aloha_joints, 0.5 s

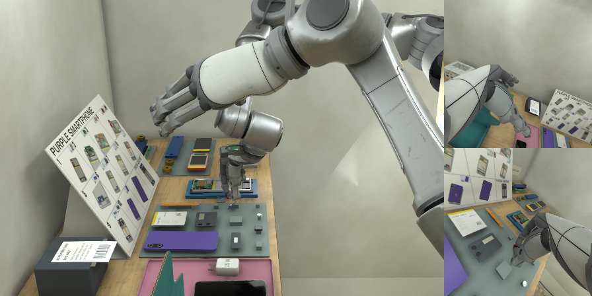R joints 93 44 -108 103 -113 87 -26, 574 -206 63, 12 0 -99, 35 -94 4, 0, tips 18 38 122, 19 61 124, 7 48 72, -11 44 64. L joints 43 64 -4 131 65 -84 104, 612 265 441, 33 -71 -62, -89 -45 5, 104, tips 9 10 133, 25 -112 135, 7 -113 135, -11 -113 131. Torso joints 722. Base. Camera 580 985 653, 1 -93 -36, -100 1 -4
[0.755, 1.123, -0.064, 2.292, 1.127, -1.471, 1.807, 1.00, 0.009, 0.010, 0.133, 0.025, -0.112, 0.135, 0.007, -0.113, 0.135, -0.011, -0.113, 0.131, 1.629, 0.773, -1.886, 1.806, -1.970, 1.527, -0.448, 0.00, 0.018, 0.038, 0.122, 0.019, 0.061, 0.124, 0.007, 0.048, 0.072, -0.011, 0.044, 0.064, 0.722, 0.000, 0.000, 0.000]

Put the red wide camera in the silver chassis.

[0.755, 1.123, -0.065, 2.292, 1.127, -1.471, 1.807, 1.00, 0.009, 0.010, 0.133, 0.025, -0.112, 0.135, 0.007, -0.113, 0.135, -0.011, -0.113, 0.131, 1.649, 0.966, -1.966, 1.895, -2.202, 1.261, -0.769, 0.00, 0.018, 0.043, 0.121, 0.020, 0.056, 0.122, 0.007, 0.048, 0.071, -0.011, 0.044, 0.064, 0.722, 0.000, 0.000, 0.000]
